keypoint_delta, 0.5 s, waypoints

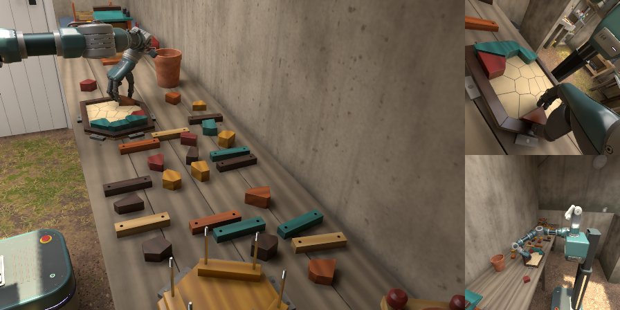R -380 585 1327, 0 100 -1, -67 -1 -74, 35, tips 15 19 125, 25 68 126, 6 70 126, -10 43 56, -22 42 51. Base. Camera 625, 3 52 85, 100 -5 0

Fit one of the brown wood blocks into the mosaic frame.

R508460472520499511478499487t500491499i499516500m500514500r500498506l501498506 B500500500
